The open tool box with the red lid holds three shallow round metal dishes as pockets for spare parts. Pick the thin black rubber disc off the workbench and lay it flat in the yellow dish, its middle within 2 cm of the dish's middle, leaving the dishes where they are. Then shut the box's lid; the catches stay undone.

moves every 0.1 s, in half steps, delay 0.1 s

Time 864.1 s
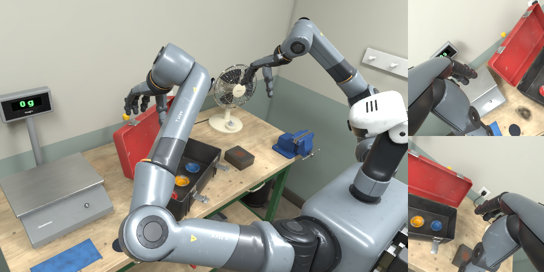C533 R559612502500600500434500575096t517487622i529606624m506607625r482607621e651610490 L475611434500600500566500425096t517513622i529394623m506393625r482393621e486615340

hold
Lm500502500
L500500500m500519499r501511502
Lm500544486r504542495
Li500501500m500556464r505563468
Lm500543457r504553450
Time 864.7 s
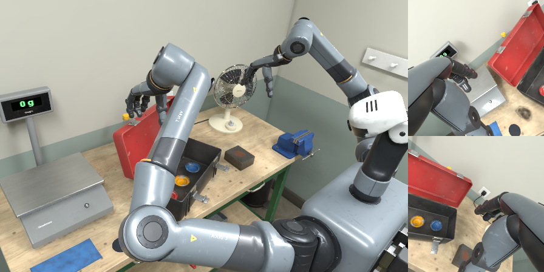C533 R559612503500600500434500575096t517487622i529606624m506607625r482607621e651610490 L475611434500600500566500425087t517513622i529394623m506425618r484420621e486615340

Lm500520468r501526455
hold
Lm500502493r500501493
Li500501501m500500495r500499495
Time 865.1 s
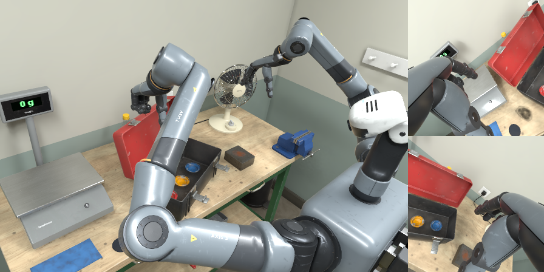C533 R559612503500600500434500575096t517487622i529606624m506607625r482607621e651610490 L475611434500600500566500425071t517513622i529395624m506456579r487460571e486615340

L496514498t500494502i499511502r500499496
L487538498500502500500t500489502i499517500
L478566496500506500500t500488502i499514499
L471588494500508500500t500489500i499510493
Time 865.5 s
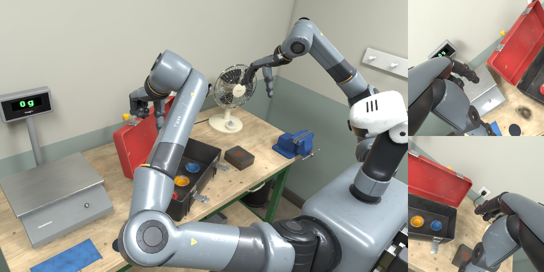C533 R559612503500600500434500575096t517487622i529606624m506607625r482607621e651610490 L473617434500600500565500424057t517505624i528409625m506456575r487460567e486617338

L466600495500508500500t500490494i500505493
L466602495500508500500t500491491i500504493
L466602495500508500500t500492496i500504497
L466602495500508500500t500488503i499513496m500500497r500500497
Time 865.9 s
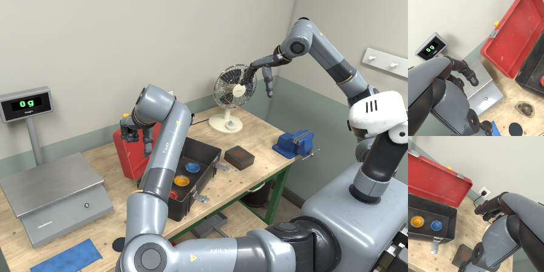C533 R559612502500600500434500575096t517487622i529606624m506607625r482607621e651610490 L466638433500600500560500420039t517492618i527417617m506456575r487460567e487623329

L469602495501508502500t500501500i500500499m500501500r500501500e509514468
L469604495503506500500t500500498i500499500r500500501
L471604494502506499500t500495496i500502500m500500499r500500499
L472604495500508500500t500502496i500496500m500499501r500500501
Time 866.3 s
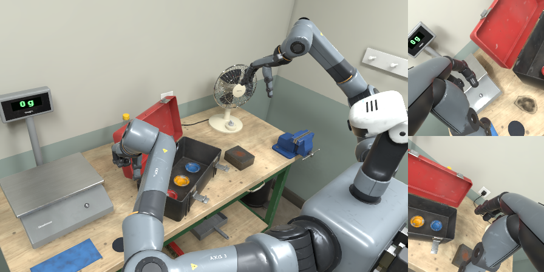C533 R559612503500600500434500575096t517487622i529606624m506607625r482607621e651610490 L459660432500600500556500417034t517489618i527420616m506457575r487460567e488627323

L473606497500508500500t500501500i500501500m500499500r500500499
L476604497501506502500t500498500i500503499m500500498r500500498
L478606496501506502500t500503498i500497500m500500501r500500501
L480606496500506500500
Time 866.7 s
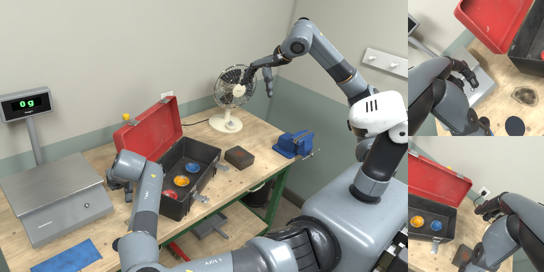C533 R559612503500600500434500575096t517487622i529606624m506607625r482607621e651610490 L454683431500600501551501414031t517486617i527423615m506456573r487460565e488634322

L483606496500506500500m500500502r500500502
L486608496501506502500
L487602498501506502500
L490596498500504500500e500538516
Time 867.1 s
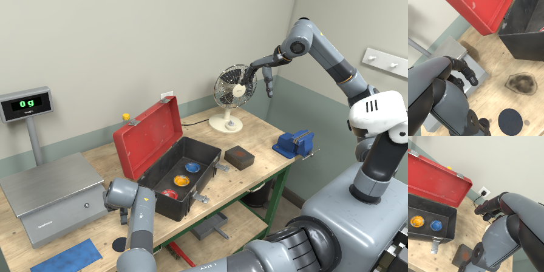C533 R559612503500600500434500575096t517487622i529606624m506607625r482607621e651610490 L450706431500600501547500412038t517490614i527417615m506456575r487460567e488644323

L493578498500504500500
L496558498
L499534498501502502500
hold
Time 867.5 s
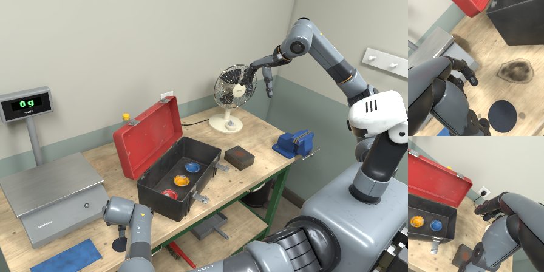C533 R559612503500600500434500575096t517487622i529606624m506607625r482607621e651610490 L449722430501600500545500411038t517491614i527417615m506456575r487460567e489651326

hold
L501498502
hold
hold
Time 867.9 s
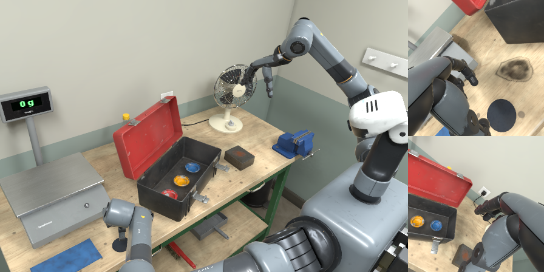C533 R559612502500600500434500575096t517487622i529606624m506607625r482607621e651610490 L449722430500600501544501410038t517491614i527417615m506456575r487460567e489652326

hold
hold
L502518499t500503504i500497504
L502538496t500504506i500496506
L503554495i500496505
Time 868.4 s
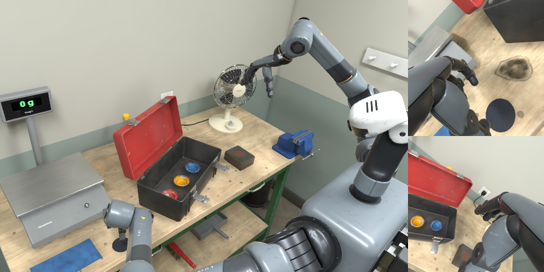C533 R559612502500600500434500575096t517487622i529606624m506607625r482607621e651610490 L449725430500600501544501410040t517492616i527415618m506456575r487460567e489653326

L500560494
L502556496
L502546499
L502532499
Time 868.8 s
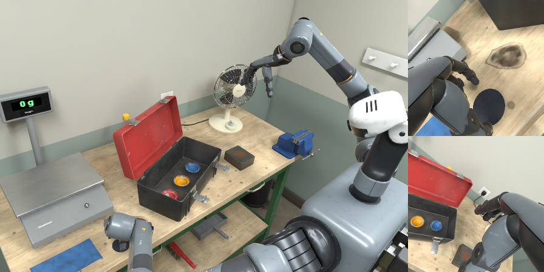C533 R559612503500600500434500575096t517487622i529606624m506607625r482607621e651610490 L449737429500600501544501410044t517494620i527412621m506456575r487460567e491659328

L500518500
hold
hold
L500504500
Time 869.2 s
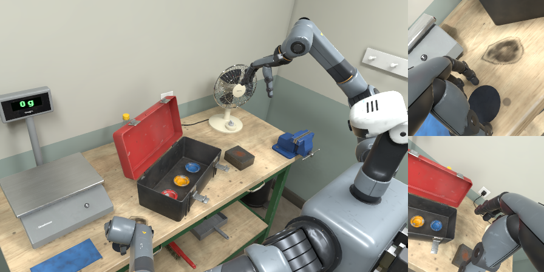C533 R559612502500600500434500575096t517487622i529606624m506607625r482607621e651610490 L449740430500600501544501410044t517495620i527412621m506456575r487460567e491662329

hold
L500506500t501498497i500503496
L499512498t501495493i500506493
L500518500
L500518500t500494493i500505493
L500512500t500494494i500504494
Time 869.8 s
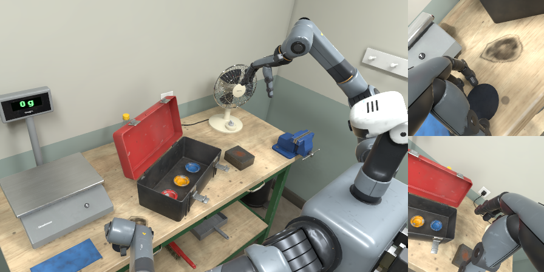C533 R559612502500600500434500575096t517487622i529606624m506607625r482607621e651610490 L449741429500600501544501410037t518490613i527418615m506456575r487460567e491662329

L500510500t500496497i500502498
Lt500497501i500502502m500500499r500500499
Lt500496502i499505502m500500497r500500497
hold
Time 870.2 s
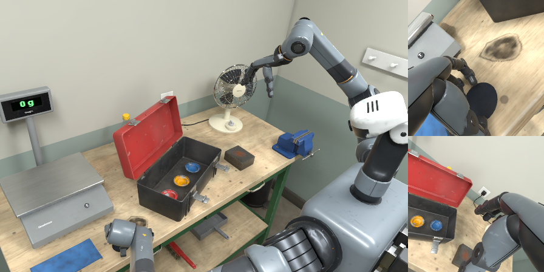C533 R560611502500600500434500575096t517487622i529606624m506607625r482607621e651610490 L449742429500600501544501410034t517488611i527419612m506456575r487460566e492663329

L499502498t501495499i500505499m500500497r500500497
L499494498m500500497r500500497
L500486500
L500474500m500500497r500500497
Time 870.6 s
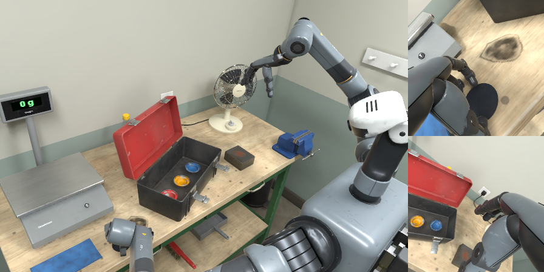C533 R559612503500600500434500575096t517487622i529606624m506607625r482607621e651610490 L449741430500600501544501410034t517488611i527420613m506456571r487460562e492663329

L500468500
L500466500m500500497r500499498
L500472500
R500500500 L500476500m500500497r500499498
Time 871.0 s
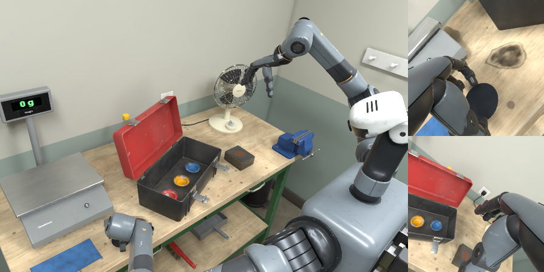C533 R559612502500600500434500575096t517487622i529606624m506607625r482607621e651610490 L449735429500600501545501410034t517488611i527419613m506456568r487459560e491660327

hold
L500496500
hold
hold
L504486507
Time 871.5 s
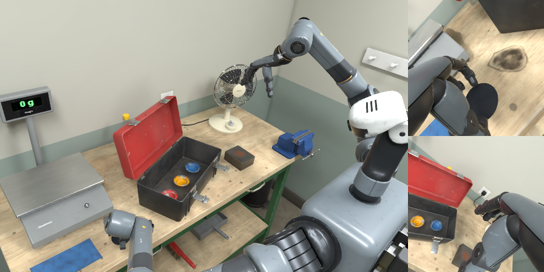C533 R559612502500600500434500575096t517487622i529606624m506607625r482607621e651610490 L449733430500600501544501410034t517488611i527419613m506456565r487459558e490658327

L510472518500498500500
L516458528500496500500
L523450536498494501500
L531438548498494501500e490490525
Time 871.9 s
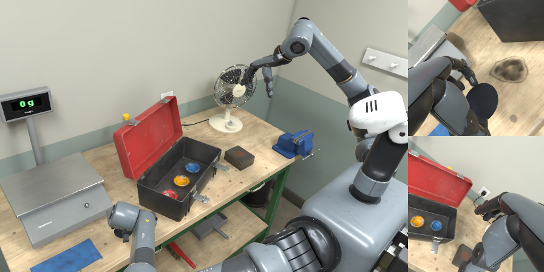C533 R559612502500600500434500575096t517487622i529606624m506607625r482607621e651610490 L452726434500600501546501411034t517488611i527419613m506456565r487459558e490657328

L534432558499494498500e488488535
L539432567499492498500e488496545
L546436574500492500500e492506555
L547444578500492500500e494508563
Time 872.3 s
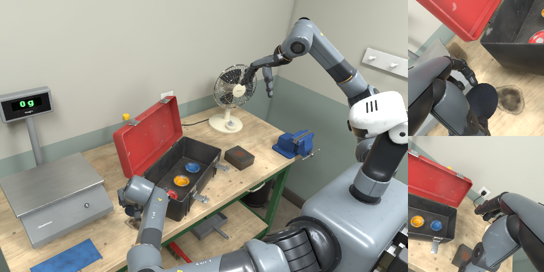C533 R559612502500600500434500575096t517487622i529606624m506607625r482607621e651610490 L460712446500600500551500414034t517488611i527419613m506456565r487459558e488655335

L548450583500492500500e496506575
L551462586500490500500e500508582
L552468587500490500500
L553478589500490500500
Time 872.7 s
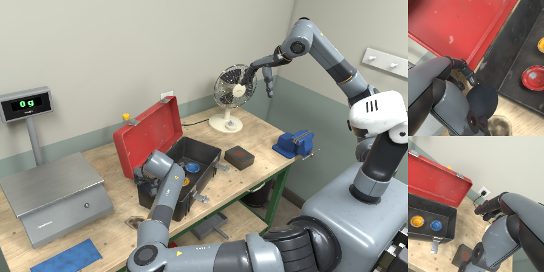C533 R559612502500600500434500575096t517487622i529606624m506607625r482607621e651610490 L470702464500600500557500418034t517488611i527419613m506456565r487459558e487657350

L556484592501490502500
L556492592500492503500
L556496592501492502500
L555504590500490500500e542496594
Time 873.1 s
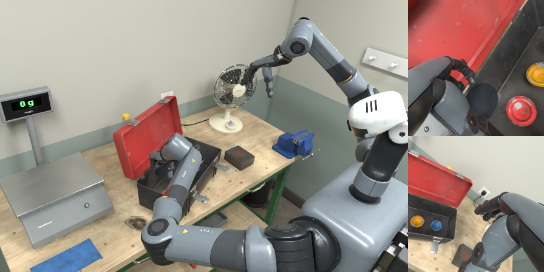C533 R559612502500600500434500575096t517487622i529606624m506607625r482607621e651610490 L482699484500600500562500422034t517488611i527419613m506456565r487459558e491659371

L555512590500490500500e549492593
L552526587501492502500
L547544578501492502500
L538564562501494502500
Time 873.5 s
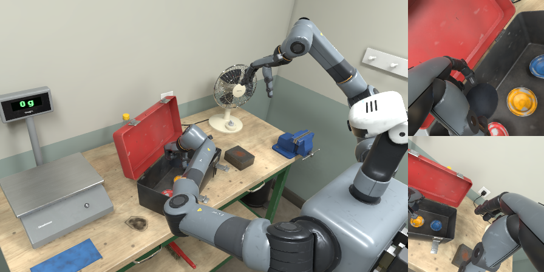C533 R559612503500600500434500575096t517487622i529606624m506607625r482607621e651610490 L494703503500600499568499426034t517488611i527419613m506456565r487459558e502658392

L528578547503496500500
L515580527
L506570513503498500500
L500558503
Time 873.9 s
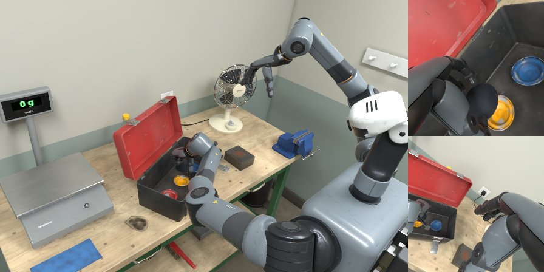C533 R559612503500600500434500575096t517487622i529606624m506607625r482607621e651610490 L499719512500600499570499428034t517488611i527419613m506456565r487459558e516661403

L499544498
L499524498
hold
hold
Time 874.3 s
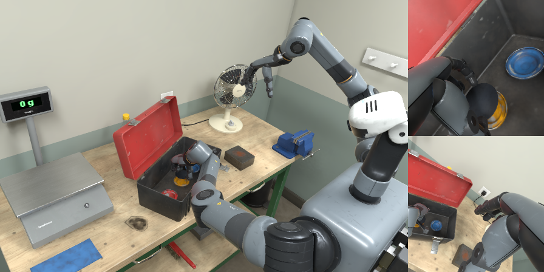C533 R559612503500600500434500575096t517487622i529606624m506607625r482607621e651610490 L499726513500600500570500429034t517488611i527419613m506456565r487459558e520664404

hold
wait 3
L500500497
hold
hold
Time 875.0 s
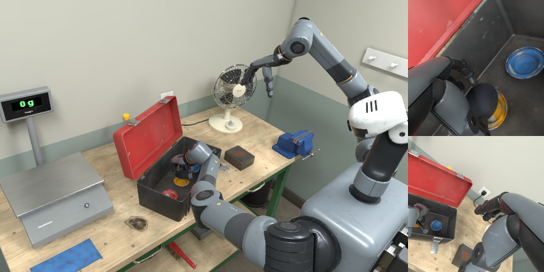C533 R559612503500600500434500575096t517487622i529606624m506607625r482607621e651610490 L499727512500600500570500429034t517488611i527419613m506456565r487459558e520665404

hold
L499512498
L497526497
L500530497
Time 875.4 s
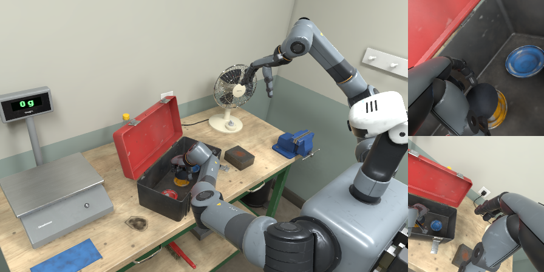C533 R559612503500600500434500575096t517487622i529606624m506607625r482607621e651610490 L499728512500600500570500429034t517488611i527419613m506456565r487459558e520665404

L500526497
L502518499
L500512500
L500506500
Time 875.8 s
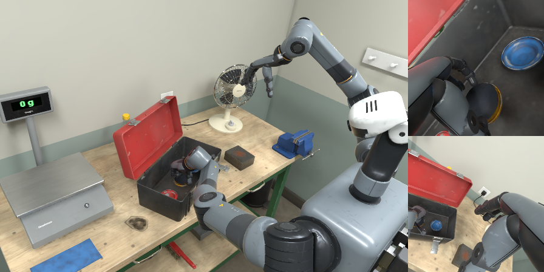C533 R559612503500600500434500575096t517487622i529606624m506607625r482607621e651610490 L499733512500600500570500429034t517488611i527419613m506456565r487459558e522667405

hold
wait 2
L500496500t501498500i500503499
L500494500t501500500i500501500
L500490500t500501501i500499501
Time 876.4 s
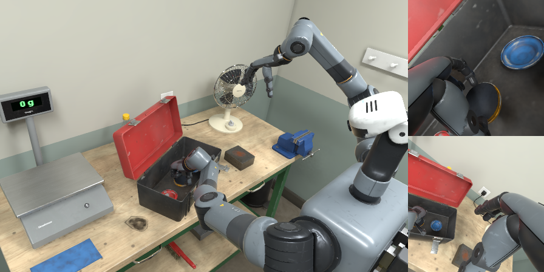C533 R559612503500600500434500575096t517487622i529606624m506607625r482607621e651610490 L499734512500600500570500429034t517488611i527419613m506456565r487459558e523667405

L502488499t500501502i500498503e487490498
L502474499t499502503i500497504m500500501
L499456498t499503504i500497505m500501505r500501504
L500436500t500502503i500498503m500500506r500501506
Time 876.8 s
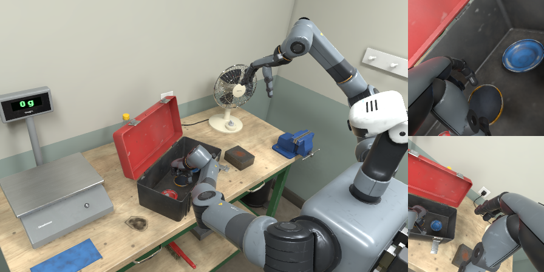C533 R559612503500600500434500575096t517487622i529606624m506607625r482607621e651610490 L499730512500600500570500429037t517490613i527417615m506456565r487459558e520665404

L500422500t500502503m500500506
L500424500m500500505r500500505
L500436500
L500466500
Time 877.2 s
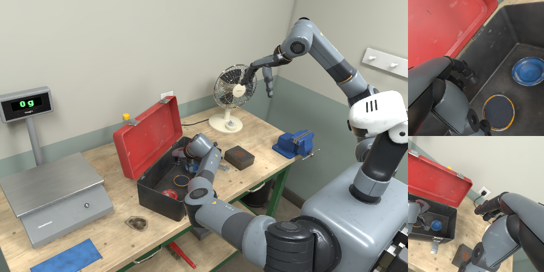C533 R559612503500600500434500575096t517487622i529606624m506607625r482607621e651610490 L499715512500600501570500429040t517492617i527415618m506456572r487460564e515661402

L500488500m500500501r500500501
hold
hold
hold
Lt500502501i500497502m500500504r500500501
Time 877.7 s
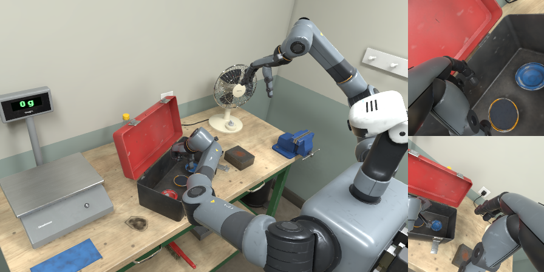C533 R559612503500600500434500575096t517487622i529606624m506607625r482607621e651610490 L499711512500600500570500429040t517492617i527415618m506457574r487460566e514660402

Lt500508504i501490505m500497520r500502513
Lt500515506i501484506m500476542r500489539
Lt500517504i501486504m500444545r497453553
Li501489500m500446529r495435540
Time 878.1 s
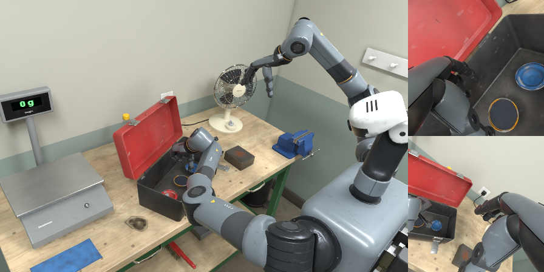C533 R559612503500600500434500575096t517487622i529606624m506607625r482607621e651610490 L499711512500600500570500429063t517504623i528401624m506447606r487459593e514660402

Lt500506499m500462509r496451518
Lt500503499m500481499r497471500
Lr499489498
Lr499493498
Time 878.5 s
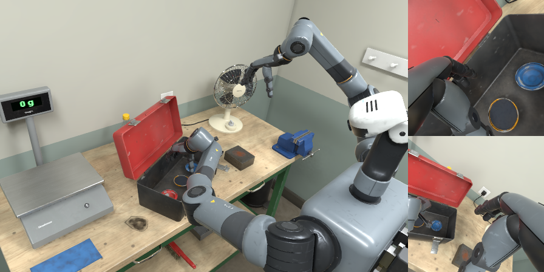C533 R559612503500600500434500575096t517487622i529606624m506607625r482607621e651610490 L499711512500600500570500429096t517512622i529394623m506396625r482398622e514660402

hold
hold
L493476495503496503500t500493502i500504501m500506500r500504500
L485450492502494506500r500505500
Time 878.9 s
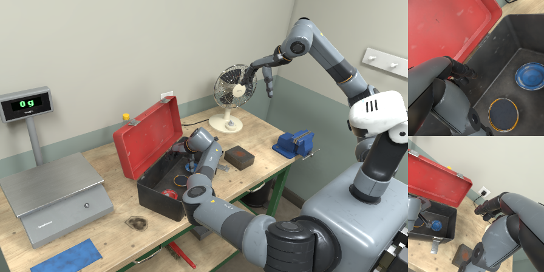C533 R559612503500600500434500575096t517487622i529606624m506607625r482607621e651610490 L499710512500600500570500429096t517513622i529394623m506393624r482393621e514660402

L474424488505490509500i499505501m500506501r500505500e471472488
L468406485506488510500t500497501m500501501r500504500
L467398484508486512500t500494501m500501500
L466396485508486512500t500499500m500502500
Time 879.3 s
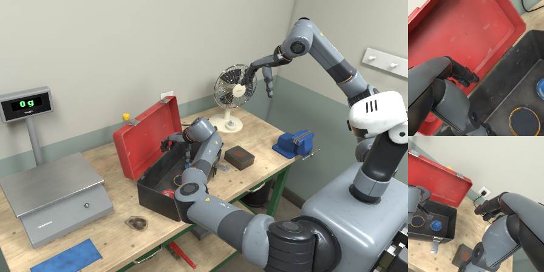C533 R559612503500600500434500575096t517487622i529606624m506607625r482607621e651610490 L493693509493600505575509435088t517506624i528404626m506399625r483400621e508655400

L466400485506486510500t500498501m500501500
L464400486506488510500t500492501i500499500m500502500e482458494
L457402490508486512500t500502500i500495499m500501500
L448406495508486512500t500501500
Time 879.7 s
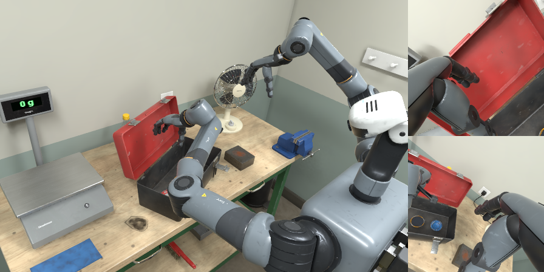C533 R559612503500600500434500575096t517487622i529606624m506607625r482607621e651610490 L485671506484598509580519444081t517500625i528404627m506401625r483401621e504647398

L435418504508486512500t500497500i500499500m500502500
L422434514509486513500t500488501i500504501m500503500
L418460524508486512500t500486501i500506501m500504500
L419482528508488509500t500492500
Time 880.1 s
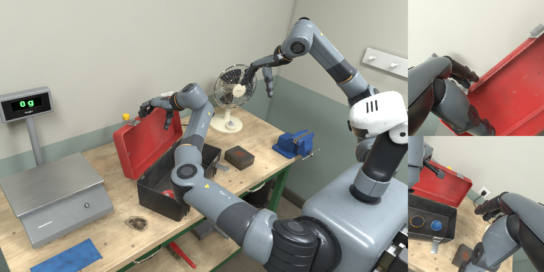C533 R559612502500600500434500575096t517487622i529606624m506607625r482607621e651610490 L470655508474596513584529454076t517495625i528403626m506403625r483401621e504639400

L436496527507492508500t500512498i500496498m500497500
L455502521t500515498
L477504510503498503500
hold
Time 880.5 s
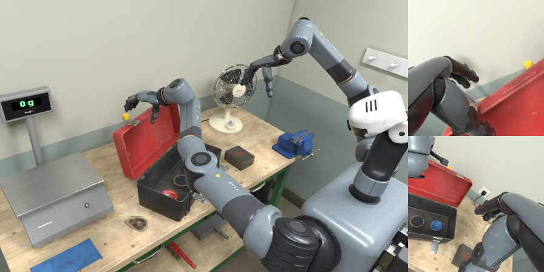C533 R559612503500600500434500575096t517487622i529606624m506607625r482607621e651610490 L457654513470594514585533459084t517502624i528402625m506402625r483401621e512634408

L500502500
hold
hold
hold
hold
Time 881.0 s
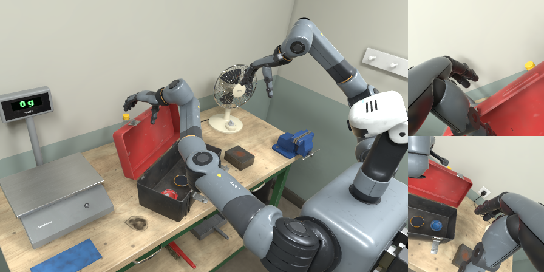C533 R559612503500600500434500575096t517487622i529606624m506607625r482607621e651610490 L457654513469594515585534460088t517505624i528401625m506401625r483401621e513634409

L491524502
L484548506
L479566510
L478566511
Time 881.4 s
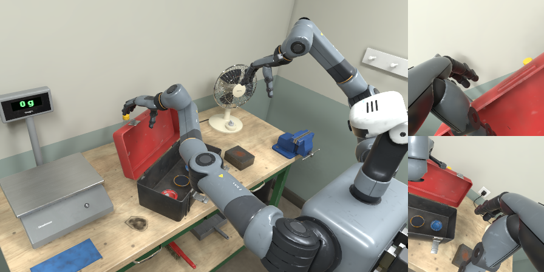C533 R559612502500600500434500575096t517487622i529606624m506607625r482607621e651610490 L454661514470594515585534460088t517505624i528401625m506401625r483401621e515636410

L490550506
L508524501
L534502494
L559484489
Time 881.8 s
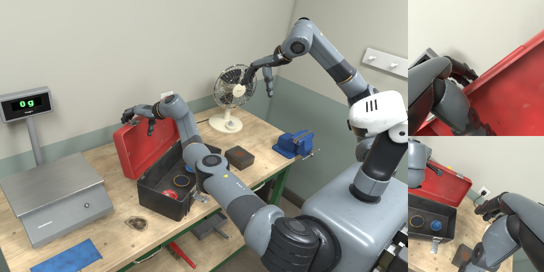C533 R559612503500600499434500575096t517487622i529606624m506607625r482607621e651610490 L454670515469594514585534460088t517505624i528401625m506401625r483401621e520640412

L579476490
L595480497i500502501r500502500
L602488501498502501500i500503501
R505500503 L605496502i500504501
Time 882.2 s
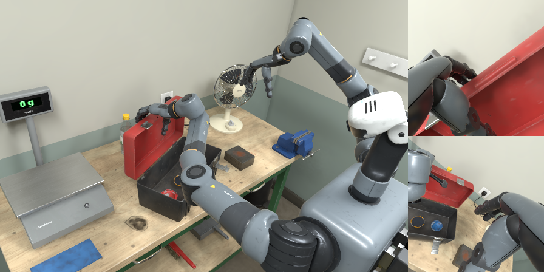C533 R559612502500600500434500575096t517487622i529606624m506607625r482607621e651610490 L470665513469594516585535461089t517505624i529399624m506401625r483400621e511644406

L601508491504500510500
L596522480508500522500i500503500
L587538469512500529500i500502500
R499500498 L582550463513500531500i500499500
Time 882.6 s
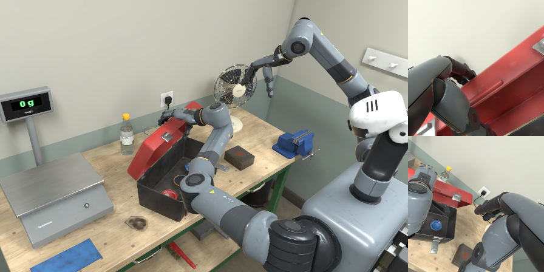C533 R559612503500600499434500575096t517487622i529606624m506607625r482607621e651610490 L491667511458589520580546462087t517505624i528403625m506401625r483401621e511650404

L578560464513500531500
L572566470513500531500
L563574472512500529500e518540493
L554578474511500525500e521536497
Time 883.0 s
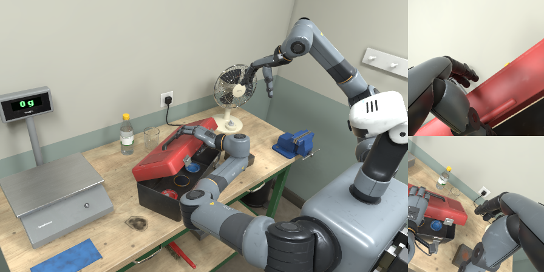C533 R559612503500600500434500575096t517487622i529606624m506607625r482607621e651610490 L506680504440574529567567469089t517506623i528401625m506401625r483401621e512661400

L541572480508500522500e524532500
L531558487507500518500
L519544491505500512500t500497501
L510534494
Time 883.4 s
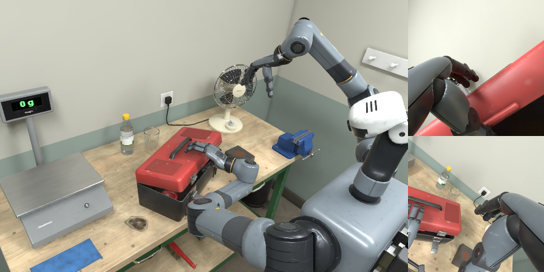C533 R559612503500600500434500575096t517487622i529606624m506607625r482607621e651610490 L514694500429562534556578474090t517507623i528402625m506401625r483401621e517668400

L507526496t500496501
L507522496
L506520495t500496501
R499500498 L506520495t500496501
